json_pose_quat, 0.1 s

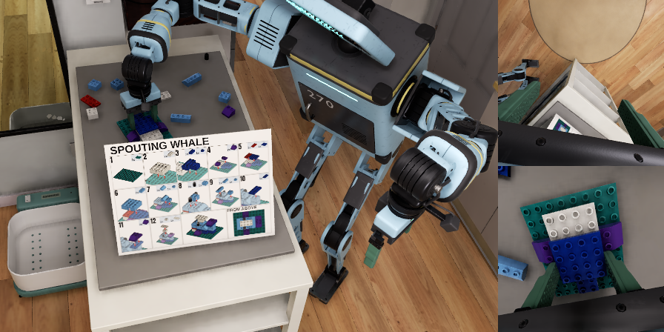R 447 -469 57, -1 0 -100, 94 -33 -1, 62. L 583 396 380, 0 0 -100, 100 -10 0, 110. Base. Camera 1285 542 1296, -55 -39 -74, -63 77 6
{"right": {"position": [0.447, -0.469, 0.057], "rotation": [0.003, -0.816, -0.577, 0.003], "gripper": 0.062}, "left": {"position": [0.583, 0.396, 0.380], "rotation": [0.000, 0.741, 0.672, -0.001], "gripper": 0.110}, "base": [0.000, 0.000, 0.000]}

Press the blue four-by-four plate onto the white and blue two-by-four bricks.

{"right": {"position": [0.446, -0.469, 0.056], "gripper": 0.072}}
